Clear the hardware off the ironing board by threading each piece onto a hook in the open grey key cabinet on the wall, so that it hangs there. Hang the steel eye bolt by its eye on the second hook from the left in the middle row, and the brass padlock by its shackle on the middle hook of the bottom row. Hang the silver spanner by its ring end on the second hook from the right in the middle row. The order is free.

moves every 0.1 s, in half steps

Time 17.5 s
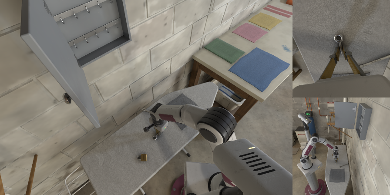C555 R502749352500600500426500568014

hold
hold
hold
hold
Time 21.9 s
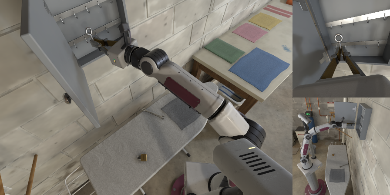C555 R443591384419508558558498582006

R475456527507502514500
R486476515
R493488507
hold
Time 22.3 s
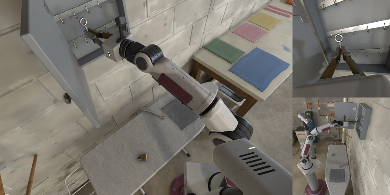C555 R439585388419501558558499581006

hold
hold
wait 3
R488500511502500504500
R476500522504500505500
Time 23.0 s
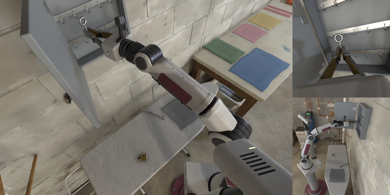C555 R439585388419500559559499581006

R465500532506502509500
R467498533506502509500
R471500529
R476502525
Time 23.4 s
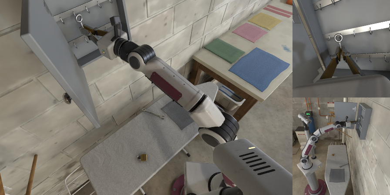C555 R433585394420495559559499581006

R481504521502500501500
R484506518
R487508516
R490510512499500497500
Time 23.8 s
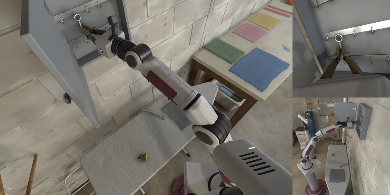C555 R431586397419495559559499581006

R493514510
R496514507498500496500
R499512502
hold
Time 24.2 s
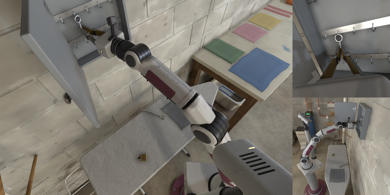C555 R430588398419497559559498581006

R500502500
hold
hold
hold
R500502500500500500518
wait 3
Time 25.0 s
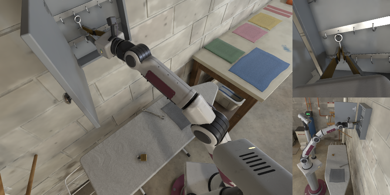C555 R430589398419497559559498581016

hold
hold
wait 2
R513502492499500497500
R526506481496500495500
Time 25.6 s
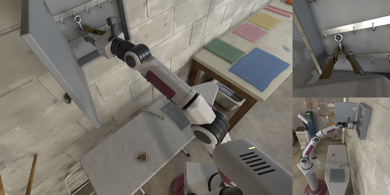C555 R430589397419497559559498581025

R549518465492500490500
R562540452488500485500
R573568440485500479500
R571592434484498470532
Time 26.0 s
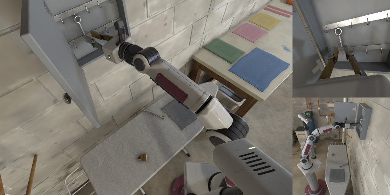C555 R439594390419505559559498581025

R565612433484496466500
R556622432484496463500
R549628432484494463500
R543630430484492463500
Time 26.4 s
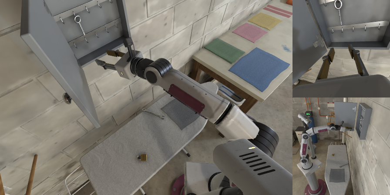C555 R448610381421523557557495582054

R539632430484490463500
R536630430485490461500
R534630429485490461500
R534630426485488461500
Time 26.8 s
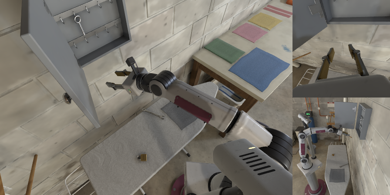C555 R455634368426546549551491586057

R533630424486486462500
R532630425486486462500
R531628423486486462500
R530628421486484462500
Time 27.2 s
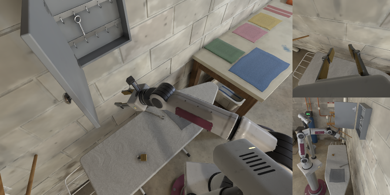C555 R460655355434564540542488590057

R530628421486484462500
R530628421485482461500
R530628421486482460500
R529626423487482458500
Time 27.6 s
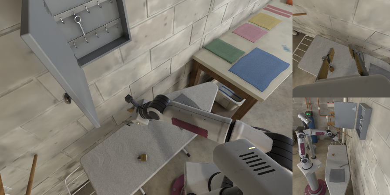C555 R465677342446579528531487594057

R529626423488480459500
R530628424487480458500
R529630426487480458500
R528630428488480456500
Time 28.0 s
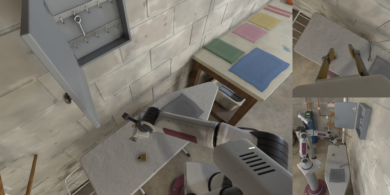C555 R469698330463591517517488598057

R526632431489478455500
R524634437489478455500
R523634443488480456500
R520630451490482457500
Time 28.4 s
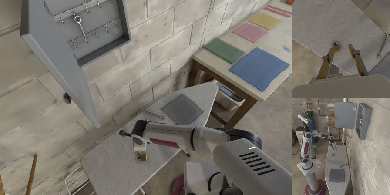C555 R473719319486599508503492600057

R515618462490488465500
R512604474491492470500
R507580485493496478500
R504558493494498487500
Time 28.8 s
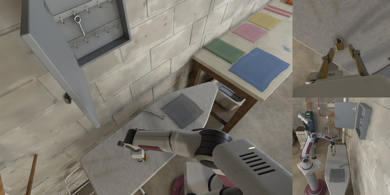C555 R475737314504600502496498600057

R502532497497498493500
hold
hold
hold
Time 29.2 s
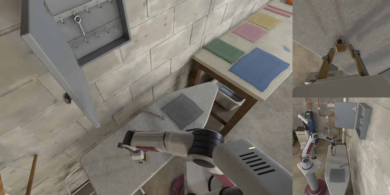C555 R475742313507600501495499600057

hold
R504508498499504497500
R508516495499506494500
R510528495499508490500
R507532497499508490500
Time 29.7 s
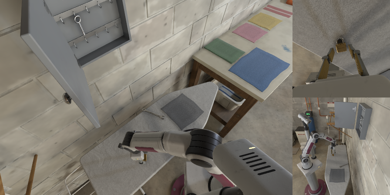C555 R477744312511599500498500600057

R503532499
R500526500
hold
hold
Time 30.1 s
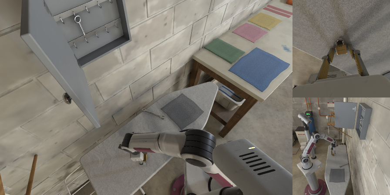C555 R477748312513599500500500600057

hold
R500502500500500500460
R500502500500500500490
R500502500500500500490
R500502500500500500490
hold
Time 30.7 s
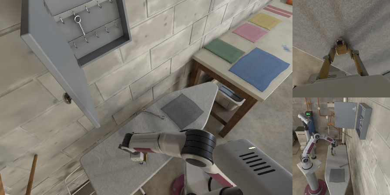C555 R477748312513599500500500600045

R503502499500500500460
R503502499500500500490
R503502499500500500490
R500502500500500500460
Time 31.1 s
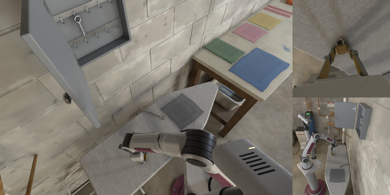C555 R477748312512599500500500600043

R500502500500500500490
R500502500500500500460
hold
hold
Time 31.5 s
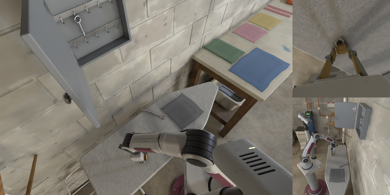C555 R477748312512599500500500600039

hold
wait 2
R500486500501500503500
R499468502503500507500
R496436507505502515500
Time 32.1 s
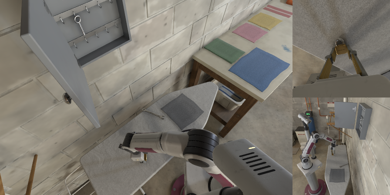C555 R477746312510599501500499600039

R494412513506504520500
R493386522508508529500
R492370531509512534500
R490362541510516540500
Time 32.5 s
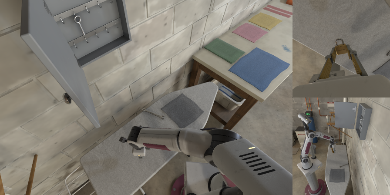C555 R476727316494600505505495600039

R489360550509518544500
R487362556511520545500
R488364562511522545500
R486366565512522544500
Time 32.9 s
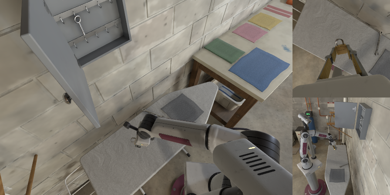C555 R474705325470595513518492598039

R486366569512522544500
R484366573515520543500
R483368575513520542500
R483370577514520540500
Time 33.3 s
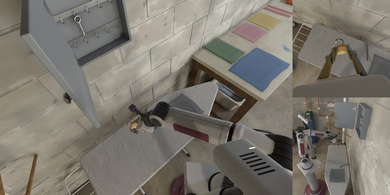C555 R471683337451584524532491594039

R481372581514520540500
R480372582515520539500
R478372581514520538500
R477374583515518536500
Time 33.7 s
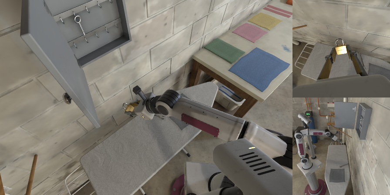C555 R468662351438569537544492590039

R476376585515518536500
R472378587515516536500
R471380589515516536500
R467382591516514534500
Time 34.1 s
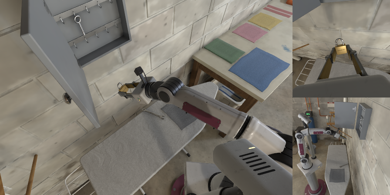C555 R464645363430555546552494585039

R464384591516514534500
R461388594514514533500
R455390595514512533500
R451398597515510531500
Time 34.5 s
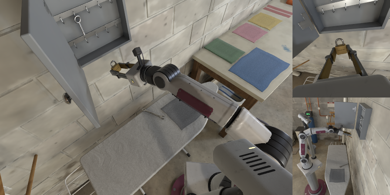C555 R458626378426538555559498581039

R446406594516510530500
R447422585514508526500
R449438574513506520500
R460458558510504514500
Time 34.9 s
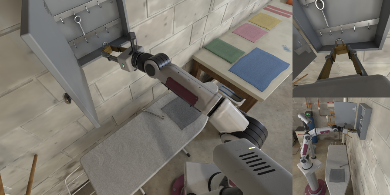C555 R449611394424521561563500578039

R469472540508502510500
R483484522
hold
hold
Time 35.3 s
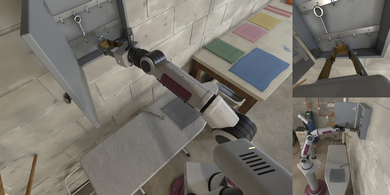C555 R446609398424517563564500577039

hold
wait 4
R492500509
R484500518
R479502525
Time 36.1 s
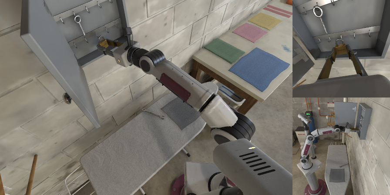C555 R445609400424517562563500577039

R479502525502500501500
R484502521
R485504519
R489506514501500503500
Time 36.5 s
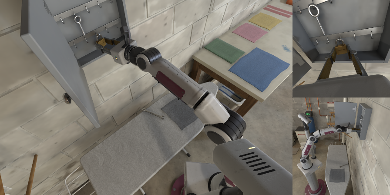C555 R442609403424517563563500577039

R489508514502502504500
R492508509504502505500
R494510506504502505500
R495512504505502503500
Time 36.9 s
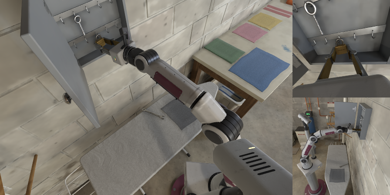C555 R440611405424514563564500577039

R496514502503502502500
hold
hold
hold
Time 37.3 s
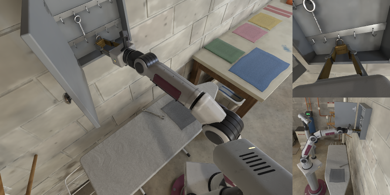C555 R440612406424512564565500576039

hold
R500504500500500500517
hold
hold
hold
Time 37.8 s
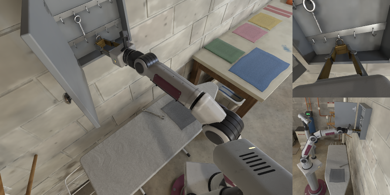C555 R440613406424512564565500576046

hold
hold
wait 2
R512500489498500499500
R526506479498500496500
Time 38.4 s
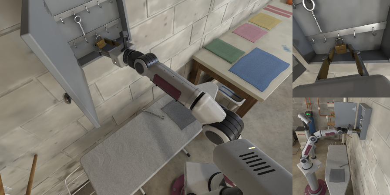C555 R440613405425513564565500576056

R546518463494500494500
R559538453492500487500
R570566448487500480500
R574594448485498471474
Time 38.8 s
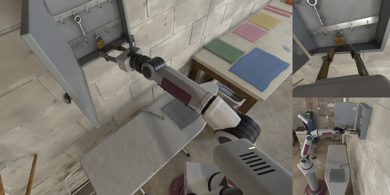C555 R448616398425518564565499576056

R573626454479498463500
R570630462480498461500
R560636474478498460500
R557640482478496460500
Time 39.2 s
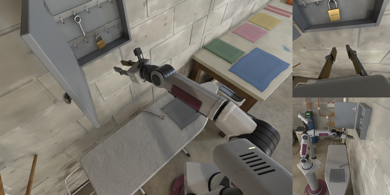C555 R460637392430539560563494577030

R555642486478496460500
R553642489478496460500
R551642491478496460500
R551642495478496460500
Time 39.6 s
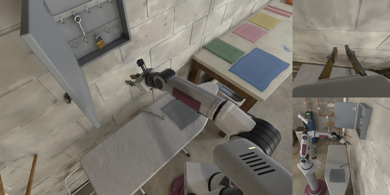C555 R468661389440560552560490580030

R552642498476496460500
R550642499476496460500
R550642499475494462500
R550642499475494462500
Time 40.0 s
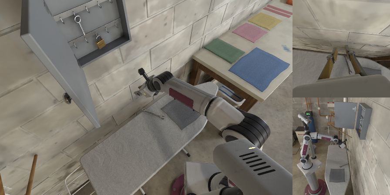C555 R477684389454578542555489583030

R548642500474494464500
R546642499474494464500
R545642501474494464500
R540642500472492465500
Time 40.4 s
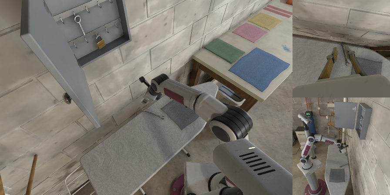C555 R484707389470591527550491586030

R533640500474492466500
R529638500475492469500
R522622500479494474500
R514606500481496481500
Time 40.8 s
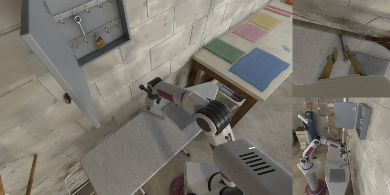C555 R489730389486598512545496589030

R508578498487498487500
R503556499
R503532499496500495500
R500516500498500499500
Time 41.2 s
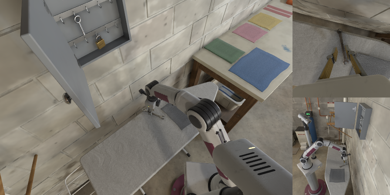C555 R490740389491599506544498590030

hold
hold
hold
R502510504499500497500
R505520508498502496500
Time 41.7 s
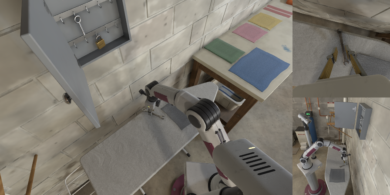C555 R490742389492600506544499590030

R503530509496502495500
R503534507
R501530503
R502524501
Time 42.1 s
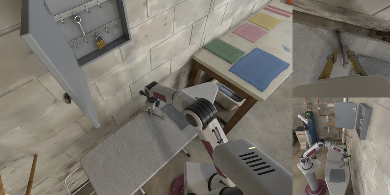C555 R491747390494600504545499590030

R500514500
hold
hold
R500502500500500500470
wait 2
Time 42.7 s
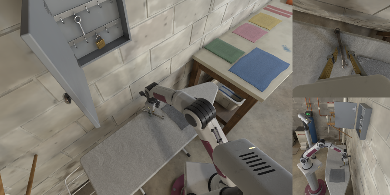C555 R491748390494600504544499590030

hold
hold
hold
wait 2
R500486500502500501500
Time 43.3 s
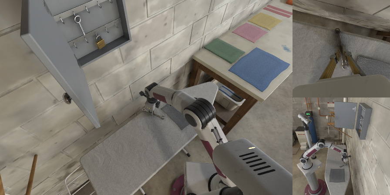C555 R491748390494600504545499589012

R499468502505500503500
R496440502507500507500
R494416501511500509500
R492390502515502514500
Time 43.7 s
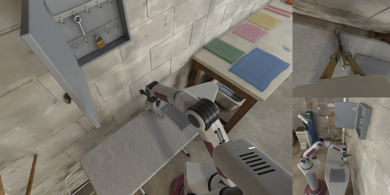C555 R491741390491599507545497589012

R489372502520504518500
R486362503522506521500
R484358502525506524500
R483358501526506526500
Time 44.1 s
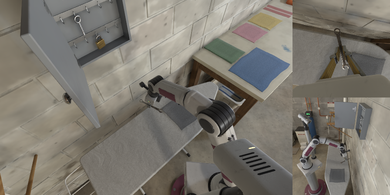C555 R489719391481596520548492587012

R481356500526506526500
R480358501525504528500
R477356502525504528500
R477358502525504528500
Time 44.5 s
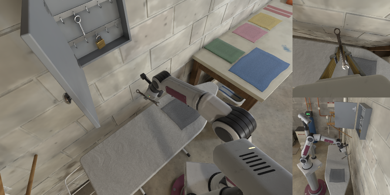C555 R485696391467588534552487584012

R477356499525504531500
R476356501525504531500
R476356501525504531500
R475358503524504530500
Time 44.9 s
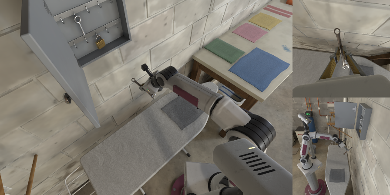C555 R481672391454576547556484581012

R473356504524504530500
R472356506523504531500
R471356508524502532500
R470356509524502532500
